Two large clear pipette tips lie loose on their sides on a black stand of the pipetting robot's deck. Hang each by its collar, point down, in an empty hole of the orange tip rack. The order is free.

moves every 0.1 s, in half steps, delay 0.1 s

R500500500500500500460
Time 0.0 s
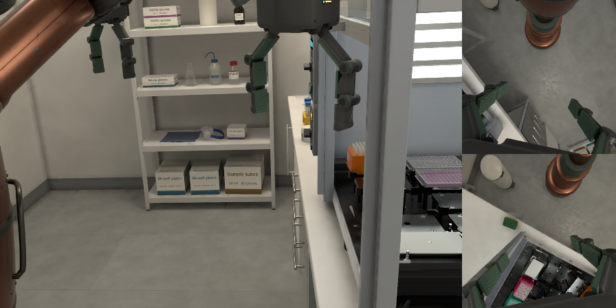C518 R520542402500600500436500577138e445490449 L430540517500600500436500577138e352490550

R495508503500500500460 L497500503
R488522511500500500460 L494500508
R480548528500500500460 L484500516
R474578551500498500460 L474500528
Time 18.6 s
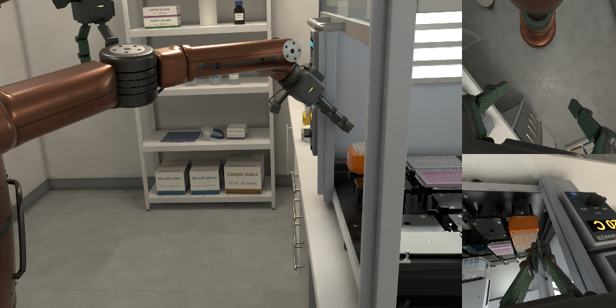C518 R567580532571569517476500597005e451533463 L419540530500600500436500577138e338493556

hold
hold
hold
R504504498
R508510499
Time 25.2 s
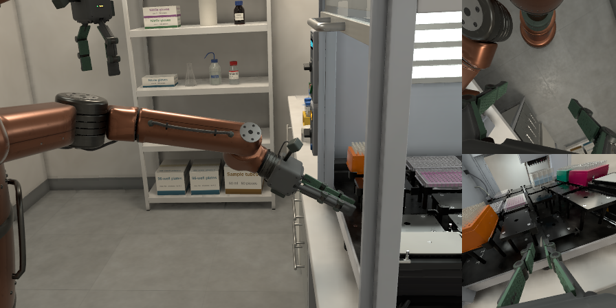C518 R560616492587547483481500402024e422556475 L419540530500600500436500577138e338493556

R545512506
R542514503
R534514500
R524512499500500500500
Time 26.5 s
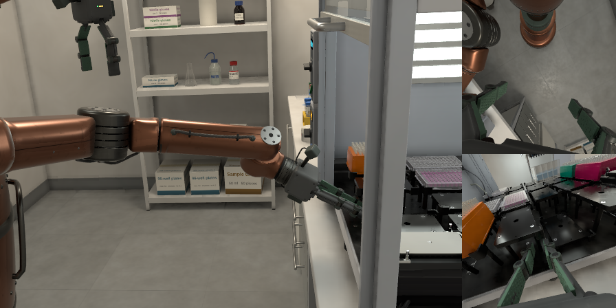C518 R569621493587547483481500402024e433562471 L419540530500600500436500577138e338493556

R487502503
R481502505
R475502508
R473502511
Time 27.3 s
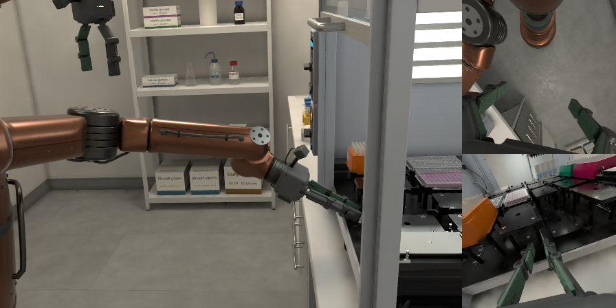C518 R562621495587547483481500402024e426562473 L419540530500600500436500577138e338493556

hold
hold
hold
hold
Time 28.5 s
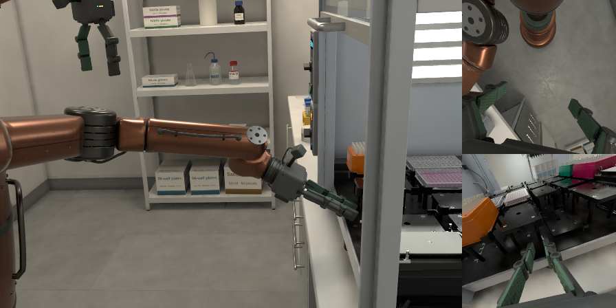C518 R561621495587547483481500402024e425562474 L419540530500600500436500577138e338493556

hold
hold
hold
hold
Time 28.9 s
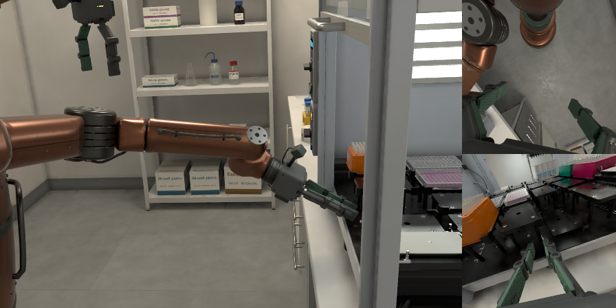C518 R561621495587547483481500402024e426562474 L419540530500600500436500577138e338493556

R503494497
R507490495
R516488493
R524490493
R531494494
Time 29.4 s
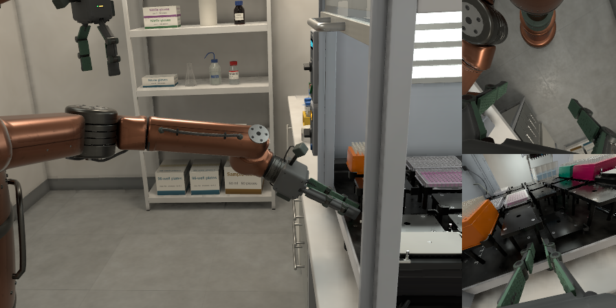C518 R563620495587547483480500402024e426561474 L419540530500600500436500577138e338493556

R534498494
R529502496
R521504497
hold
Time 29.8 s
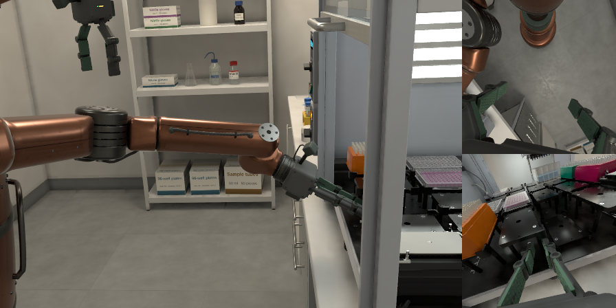C518 R568619494586547482480500402024e432561472 L419540530500600500436500577138e338493556

hold
hold
R500504500
R502508501
R500508500
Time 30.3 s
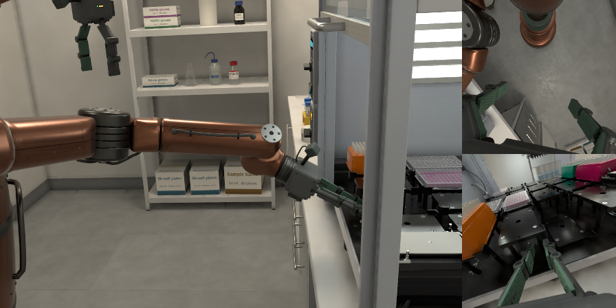C518 R569621494587547483480500402024e433563471 L419540530500600500436500577138e338493556

hold
R493500499
R489500501
R484500500
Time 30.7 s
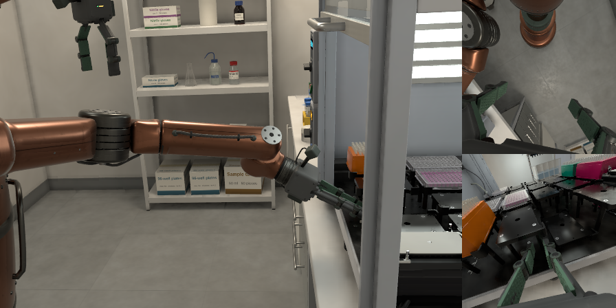C518 R569621494587547483481500402024e433563471 L419540530500600500436500577138e338493556

R482500500
R480500499
R479500501
R480500499
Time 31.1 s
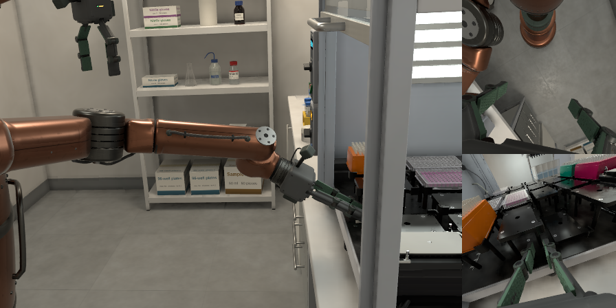C518 R565621494587547483481500402024e429562472 L419540530500600500436500577138e338493556

R483500499
hold
hold
R498502499
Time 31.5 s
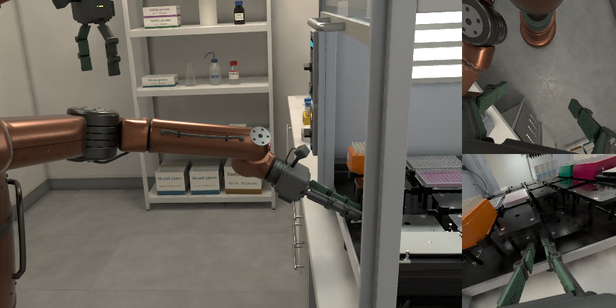C518 R563621494587547483481500402024e427562473 L419540530500600500436500577138e338493556

hold
hold
hold
hold
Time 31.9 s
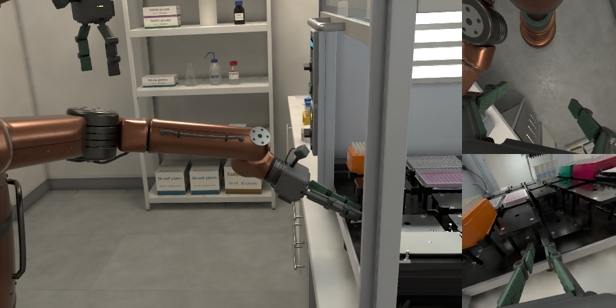C518 R563621494587547483481500402024e427562473 L419540530500600500436500577138e338493556

R500498500
R498494499
R498492499
R498488496500498503500
R494478492501492514500
R486468489504484529500e512370510
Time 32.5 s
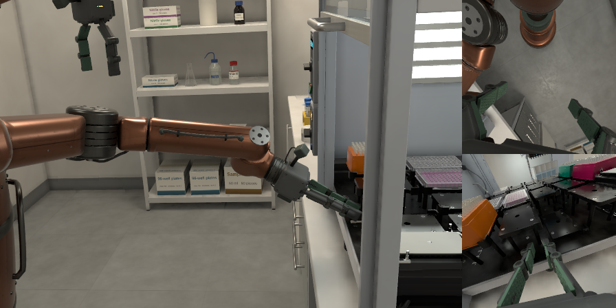C518 R563620494586548483481499402024e426559474 L419540530500600500436500577138e338493556

R479468485505478538500e524336502
R471476484505476538500e533336488
R467488483503478534500e520378485
R473492488502482525500e509434492
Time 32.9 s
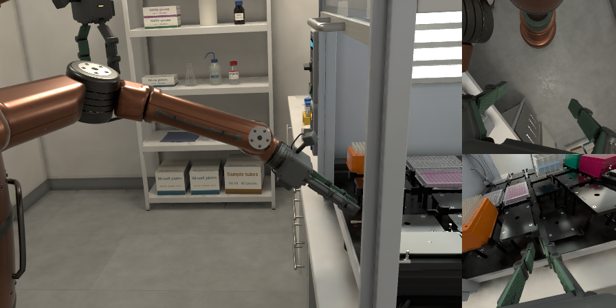C518 R560615491577564494492499400024e430533473 L419540530500600500436500577138e338493556

hold
hold
hold
hold
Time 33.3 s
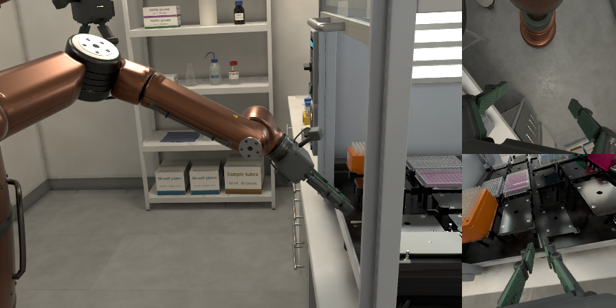C518 R557614490571571499499500400024e430530473 L419540530500600500436500577138e338493556

hold
hold
hold
hold
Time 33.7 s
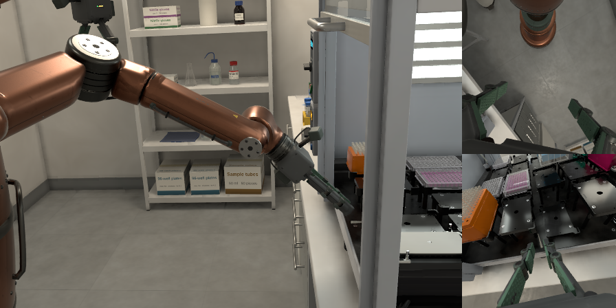C518 R557614490571570499499500400024e430530473 L419540530500600500436500577138e338493556

hold
hold
hold
hold
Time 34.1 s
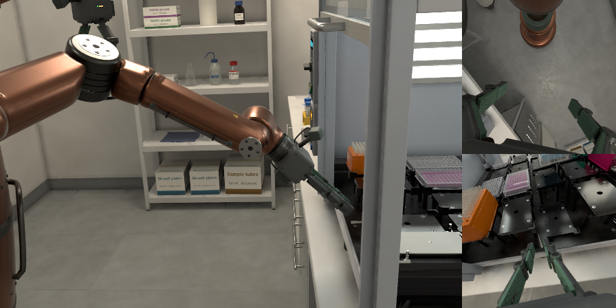C518 R557614490571570499499500400024e430530473 L419540530500600500436500577138e338493556

hold
hold
hold
hold
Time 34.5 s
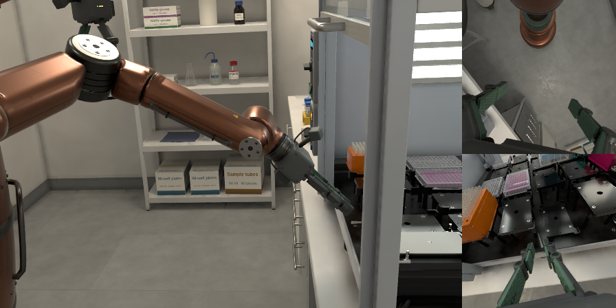C518 R557614490571570499499500400024e430530473 L419540530500600500436500577138e338493556

hold
hold
hold
hold
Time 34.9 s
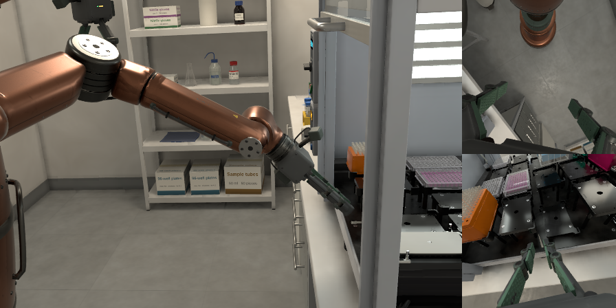C518 R557615490571570499499500400024e430530473 L419540530500600500436500577138e338493556

hold
hold
hold
hold
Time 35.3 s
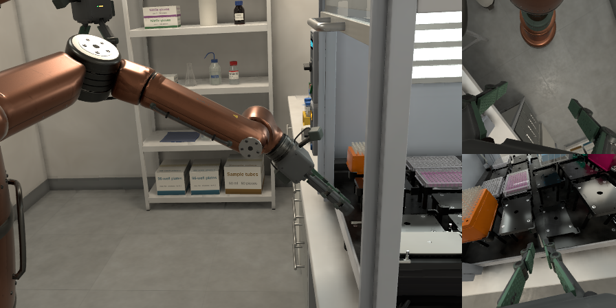C518 R557614490571570499499500400024e430530473 L419540530500600500436500577138e338493556

hold
hold
hold
hold
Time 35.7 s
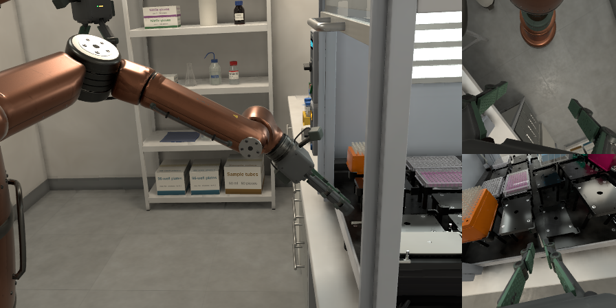C518 R557614490571570499499500400024e430530473 L419540530500600500436500577138e338493556

hold
hold
hold
hold
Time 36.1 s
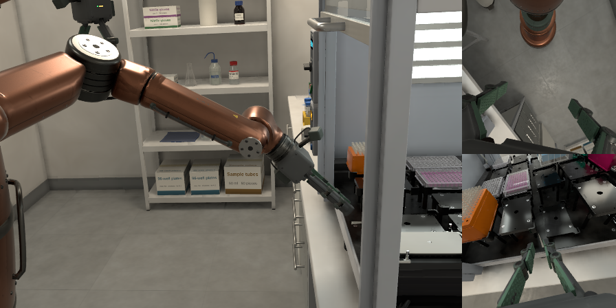C518 R557614490571570499499500400024e430530473 L419540530500600500436500577138e338493556

hold
hold
hold
hold
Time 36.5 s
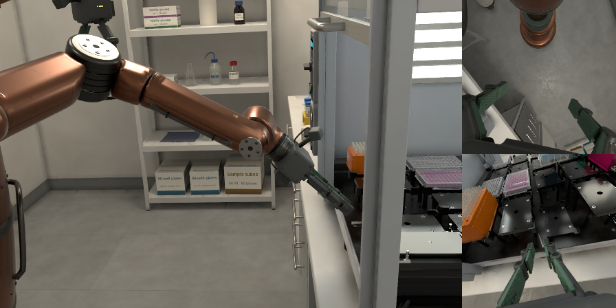C518 R557614490571570499499500400024e430530473 L419540530500600500436500577138e338493556

hold
hold
hold
hold
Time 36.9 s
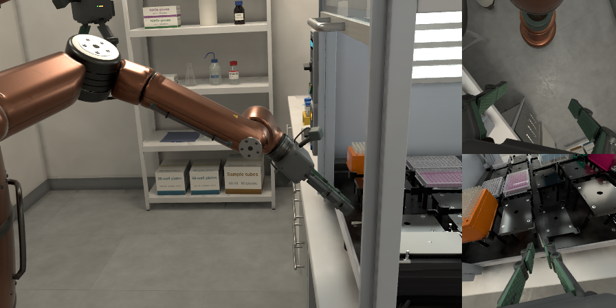C518 R557614490571570499499500400024e430530473 L419540530500600500436500577138e338493556

hold
R507510495500492503489e513506497
R515522491501486506500e519518495
R519534487499480507500e515538497
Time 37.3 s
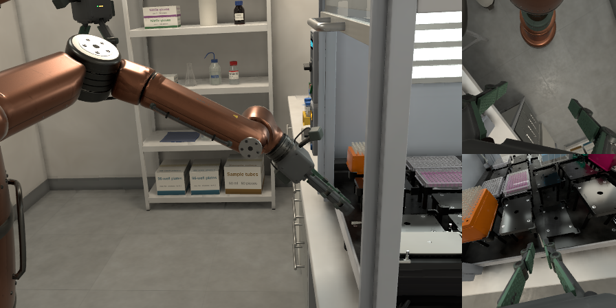C518 R557615490571571500500500400024e430530473 L419540530500600500436500577138e338493556

R519536490499478504500e512558502
R512524495
hold
hold
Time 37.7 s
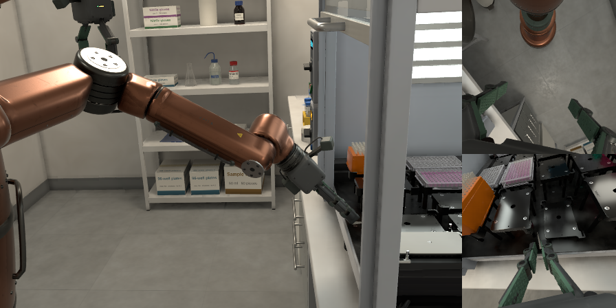C518 R560620488568573507511499401013e433537473 L419540530500600500436500577138e338493556

hold
hold
hold
hold
R506500499
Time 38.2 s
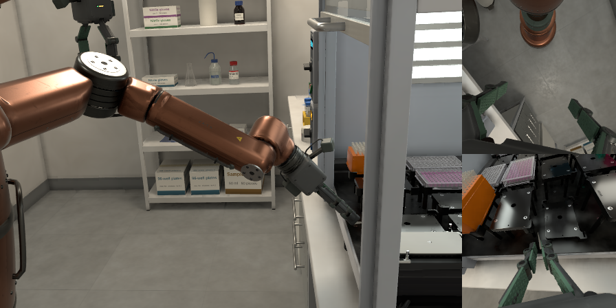C518 R560621488568573508512499401013e433538473 L419540530500600500436500577138e338493556

R511502499e507516498
R516502500e513522497
R513504500e507522498
R509504502e501518498
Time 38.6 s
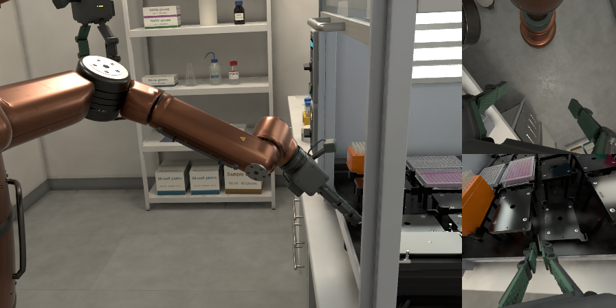C518 R562621488568573507512499401013e434541473 L419540530500600500436500577138e338493556

Re502522501
R500504500
hold
hold
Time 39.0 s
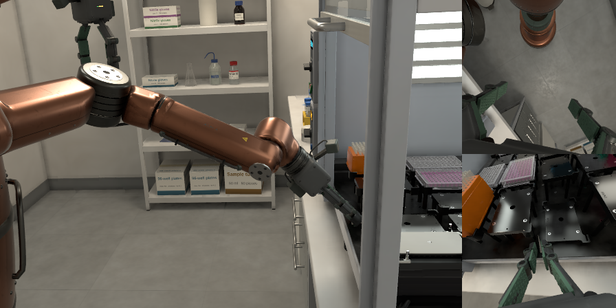C518 R563621489568573508512499401013e434543473 L419540530500600500436500577138e338493556

hold
R500502500502500501494
hold
hold
hold
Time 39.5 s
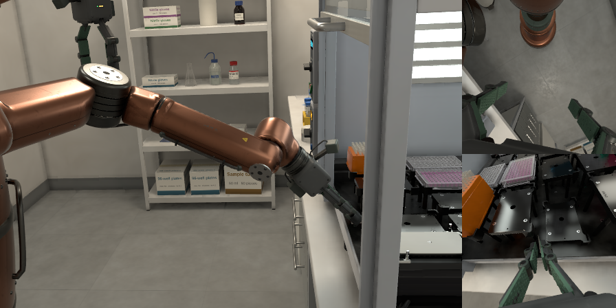C518 R563622489568573508512500401006e434543473 L419540530500600500436500577138e338493556

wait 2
R494496498
R485490496e478508508
R472480493e460512514
R463470495496496499500e452508517
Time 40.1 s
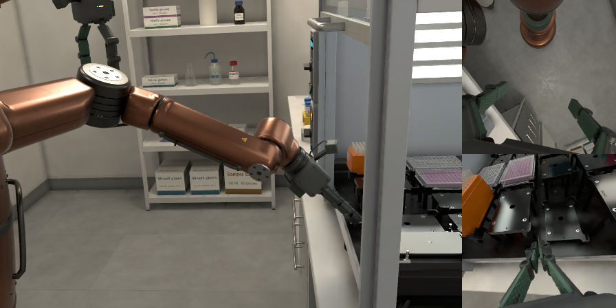C518 R562621488568573508512500401005e433543473 L419540530500600500436500577138e338493556

R461460507484484497500
R465454520467466496500
R475444534443444494500
R481440539421426492500e474482507
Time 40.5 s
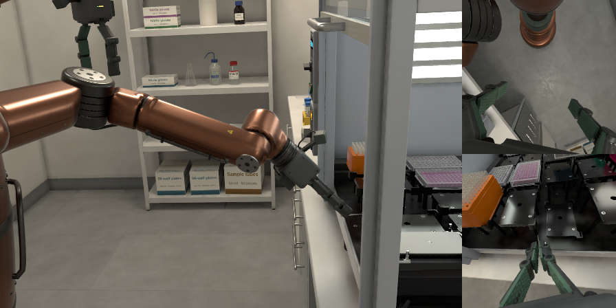C518 R556616489568573508520493402005e424544476 L419540530500600500436500577138e338493556

R488434540408416492500e486474504
R494430542404412494500
R501428540403412495500
R505432541402410497500
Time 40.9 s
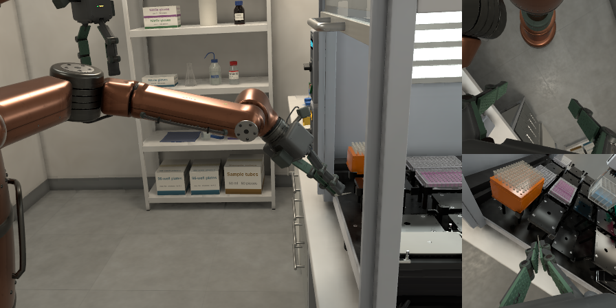C518 R553605496569572504557449435005e421541477 L419540530500600500436500577138e338493556

R511432540400410498500
R513432541401410501500
R518432541404410504500
R523434542405408505500e544460482
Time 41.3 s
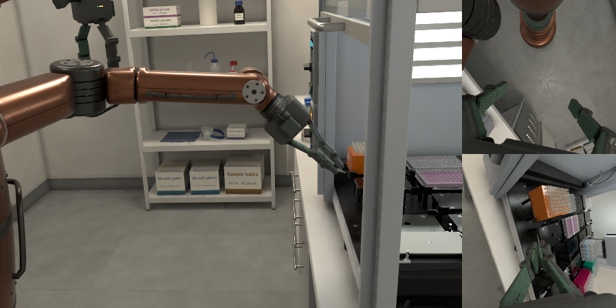C518 R555594503570572498571430508005e423539476 L419540530500600500436500577138e338493556

R527438543407406506500
R530440545408404505500
R536452545408404505500
R538466545411408504500
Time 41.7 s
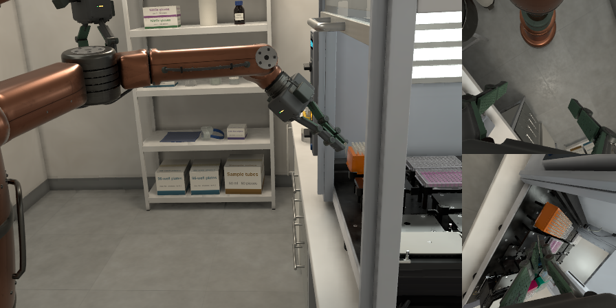C518 R559583510570571496549456575005e432533473 L419540530500600500436500577138e338493556

R535486534425424506500
R527498524445444504500
R515504513469466503500
hold
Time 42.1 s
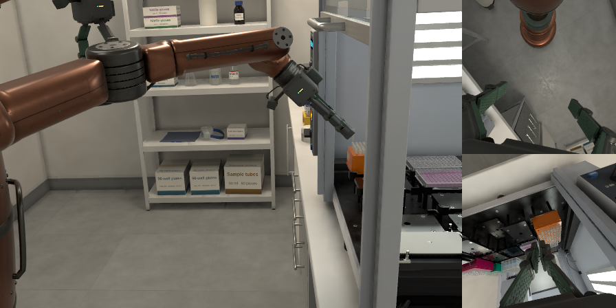C518 R565579516570571495508499600005e446531466 L419540530500600500436500577138e338493556

hold
hold
hold
R507504501
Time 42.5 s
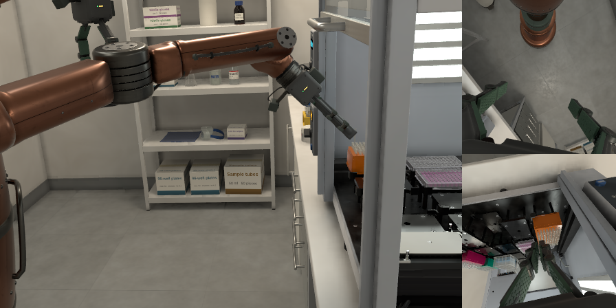C518 R565580517570571496500505600005e448532465 L419540530500600500436500577138e338493556

R512510502
R511516499
R508518499
R502516501
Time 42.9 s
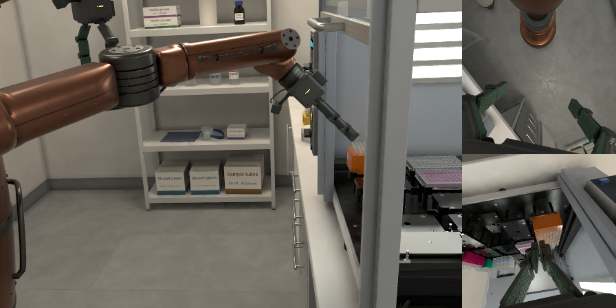C518 R567581518570571496500505600005e451533463 L419540530500600500436500577138e338493556

R499514502
R498512499
R498510499
hold
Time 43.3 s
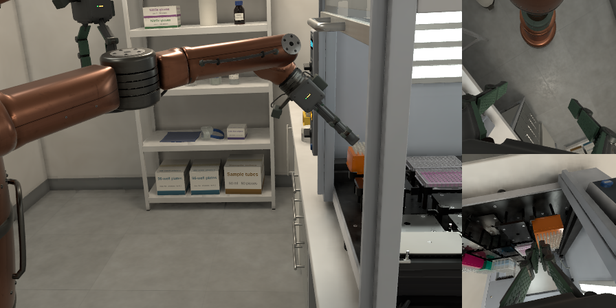C518 R567584518570571496500505600005e451534463 L419540530500600500436500577138e338493556

hold
hold
hold
R501506498
R501514498
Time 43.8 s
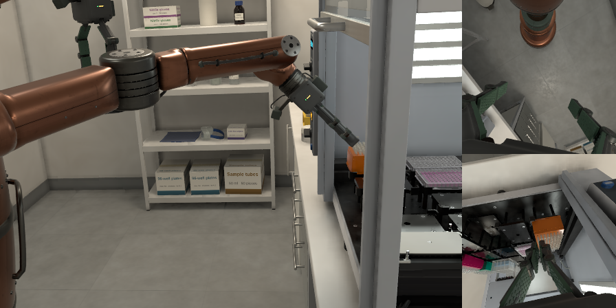C518 R567585518570571496500505600005e451535463 L419540530500600500436500577138e338493556

R500520497
R500524497
R498520499
R500516500
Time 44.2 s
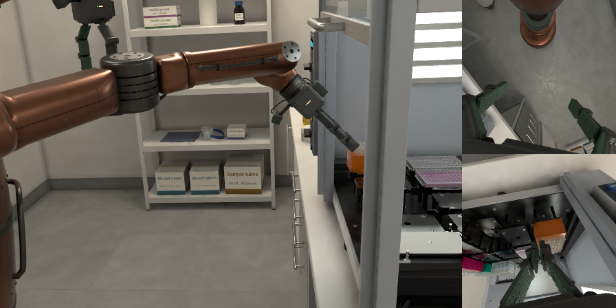C518 R567588517570571496500505600005e451536464 L419540530500600500436500577138e338493556

hold
R501504498500502500506
hold
hold
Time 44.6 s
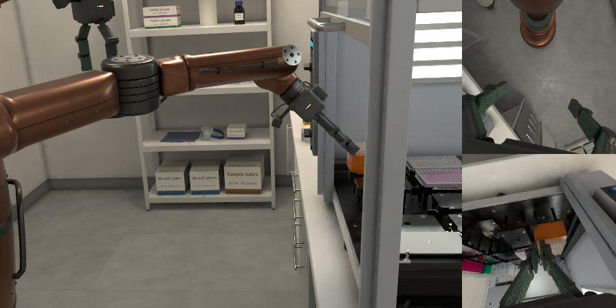C518 R567589517570571496501505600012e452537463 L419540530500600500436500577138e338493556

hold
hold
hold
R487492500
R472482500500498500528
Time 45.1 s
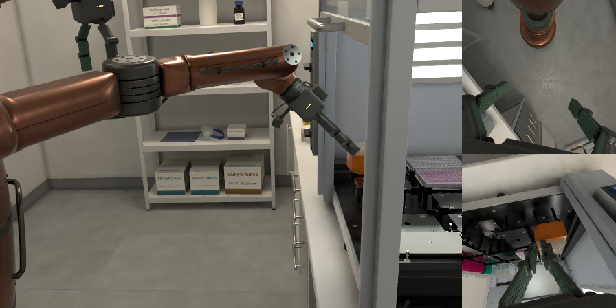C518 R567589517570571496501505600012e451537463 L419540530500600500436500577138e338493556

R443474500
R420470496
R404474491
R403480485
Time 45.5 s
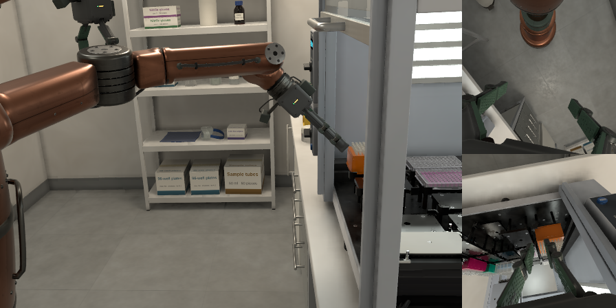C518 R556585517570571497500505600036e433531472 L419540530500600500436500577138e338493556

R417488484
R439492486
R464496491
hold
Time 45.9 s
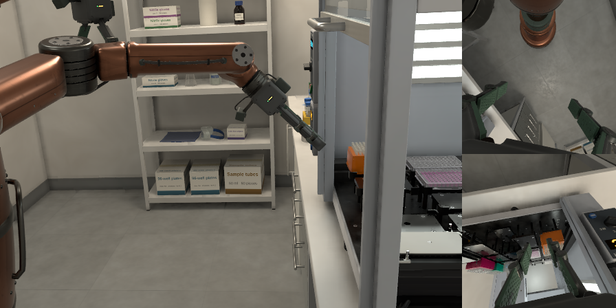C518 R545583515570571497500505600040e420529476 L419540530500600500436500577138e338493556

hold
hold
hold
hold
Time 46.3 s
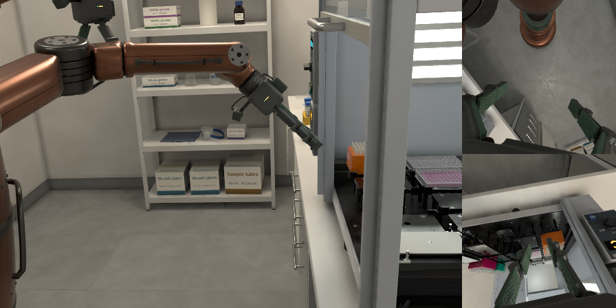C518 R543583515570571496500505600040e417528477 L419540530500600500436500577138e338493556

hold
hold
hold
hold
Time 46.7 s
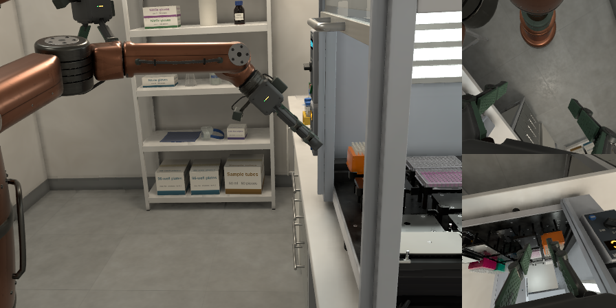C518 R543583515570571496500505600040e418528476 L419540530500600500436500577138e338493556

hold
hold
hold
hold
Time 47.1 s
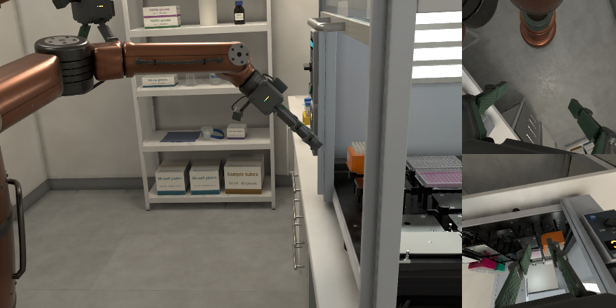C518 R543583515570571496500505600040e418528476 L419540530500600500436500577138e338493556

done
